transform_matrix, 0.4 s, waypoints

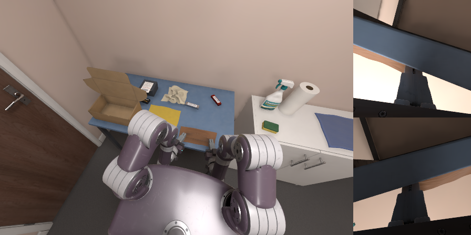R 417 -109 830, 96 21 -18, -20 98 8, 2. L 419 70 830, 93 -32 -17, 30 95 -13, 2. Base. Camera 12 17 1634, 55 14 -82, 24 -97 0
right matrix: -0.194 -0.200 0.960 0.417 0.044 0.976 0.212 -0.109 -0.980 0.083 -0.181 0.830; gripper: 0.002
left matrix: -0.198 0.298 0.934 0.419 -0.071 0.946 -0.317 0.070 -0.978 -0.129 -0.166 0.830; gripper: 0.002
base: 0.000 0.000 0.000

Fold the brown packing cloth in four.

right matrix: -0.194 -0.201 0.960 0.413 0.044 0.976 0.213 -0.111 -0.980 0.084 -0.181 0.831; gripper: 0.023
left matrix: -0.198 0.299 0.934 0.416 -0.071 0.946 -0.318 0.071 -0.978 -0.129 -0.166 0.831; gripper: 0.021
